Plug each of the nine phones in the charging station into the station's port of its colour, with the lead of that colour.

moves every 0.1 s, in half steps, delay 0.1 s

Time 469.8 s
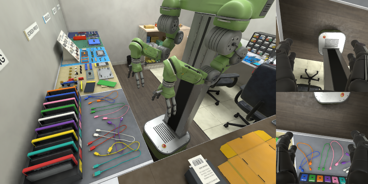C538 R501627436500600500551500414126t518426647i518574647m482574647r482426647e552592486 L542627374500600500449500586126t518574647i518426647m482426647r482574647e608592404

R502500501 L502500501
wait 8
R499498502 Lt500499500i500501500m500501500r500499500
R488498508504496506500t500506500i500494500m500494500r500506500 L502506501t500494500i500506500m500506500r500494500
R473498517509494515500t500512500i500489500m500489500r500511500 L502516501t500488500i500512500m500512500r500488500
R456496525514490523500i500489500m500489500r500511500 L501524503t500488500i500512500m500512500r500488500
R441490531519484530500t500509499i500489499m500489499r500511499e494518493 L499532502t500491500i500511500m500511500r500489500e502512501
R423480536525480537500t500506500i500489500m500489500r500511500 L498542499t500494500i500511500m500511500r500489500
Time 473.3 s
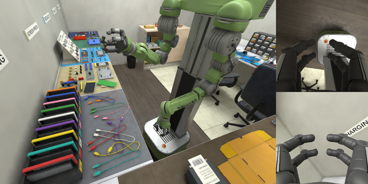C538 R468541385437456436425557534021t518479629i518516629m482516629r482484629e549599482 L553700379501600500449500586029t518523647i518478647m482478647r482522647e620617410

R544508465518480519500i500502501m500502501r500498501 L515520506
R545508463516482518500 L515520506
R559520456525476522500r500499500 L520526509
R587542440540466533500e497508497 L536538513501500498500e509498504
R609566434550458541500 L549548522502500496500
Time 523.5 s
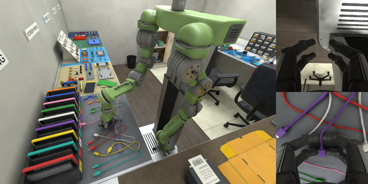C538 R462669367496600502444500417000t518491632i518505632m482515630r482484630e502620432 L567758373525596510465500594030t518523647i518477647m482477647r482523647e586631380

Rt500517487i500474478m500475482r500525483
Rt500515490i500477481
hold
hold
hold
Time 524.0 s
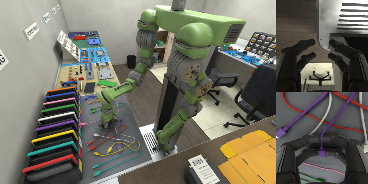C538 R462669367496600503444500417000t518493628i518502629m482513629r482486629e502620432 L567758373525596510465500594030t518523647i518477647m482477647r482523647e586631380

Rt501515489r500525483
R500494500i500476480
R500486500
R502470500
R501448502500498502500
R502426500498494508500
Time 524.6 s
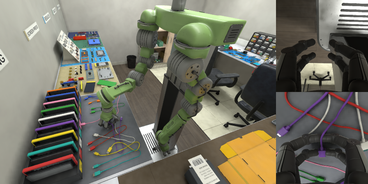C538 R462666367496600503444500417000t519493629i518503629m482513629r482486629e502619431 L567758373525596510465500594030t518523647i518477647m482477647r482523647e586631380

R504408499499490514500
R505392495499486520500e515450499 Le502500500
R508384494498480526500e518448502 Le504500501
R508380494495476530500
R508378492492472531500
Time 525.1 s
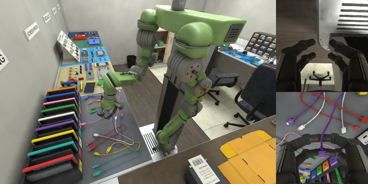C538 R462640366481598499455490411000t519493629i518503629m482513629r482486629e505608431 L567758373525596510465500594030t518523647i518477647m482477647r482523647e587631380

R509378490490468533500
R510380486486464532500
R510382484484462531500e510502484 Le500498500
R510380484484462531500e506506477 Le498500500
R508380483484460531500
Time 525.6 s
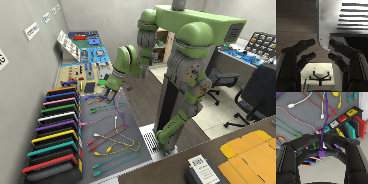C538 R464607362456587478490470405000t519493629i518503629m482513629r482486629e509604430 L567758373525596509465500594030t518523647i518477647m482477647r482523647e587631380

R508380483485460529500
R508380483485462527500
R506380485486464525500
R503380486484464523500e482460465
R503378486485462521500e476454465
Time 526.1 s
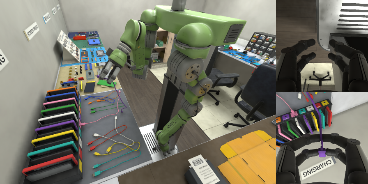C538 R466574356448569449533461414000t519493629i518503629m482513629r482486629e508599422 L567758373525596510465500594030t518523647i518477647m482477647r482523647e587631380

R505378487483462519500e466442471
R504376491482462514500e459434482 Le496498499
R501382494483462510500e455430491 Le502500500
R501392496484466506500e451432496 Le506502501
R503412497486472505500e456444495 Le506502501
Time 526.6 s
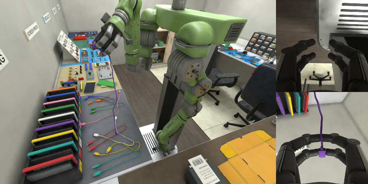C538 R468540352462552424566457438000t519493629i518503629m482513629r482486629e498582416 L567758373525596510465500594030t518523647i518477647m482477647r482523647e586631380

R502440499491480504500e466464494 Le506502501
R500466500494490501500
R500486502496496499500
hold
hold
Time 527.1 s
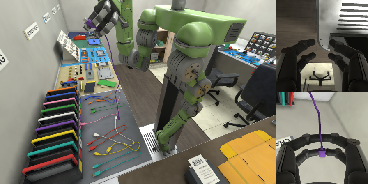C538 R468526351474546415575455452000t519493629i518503629m482513629r482486629e491573415 L567758373525596510465500594030t518523647i518477647m482477647r482523647e587631380

hold
hold
hold
hold
hold
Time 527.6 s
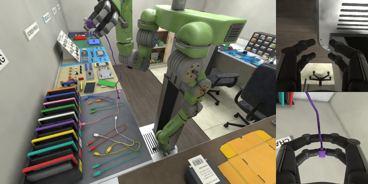C538 R468526351474546415575454452000t519493629i518503629m482513629r482486629e491573415 L567758373525596510465500594030t518523647i518477647m482477647r482523647e587631380

hold
hold
hold
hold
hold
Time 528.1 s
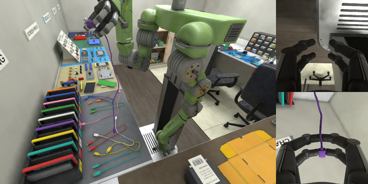C538 R468526351474546415575454452000t519493629i518503629m482513629r482486629e491573415 L567758373525596510465500594030t518523647i518477647m482477647r482523647e587631380

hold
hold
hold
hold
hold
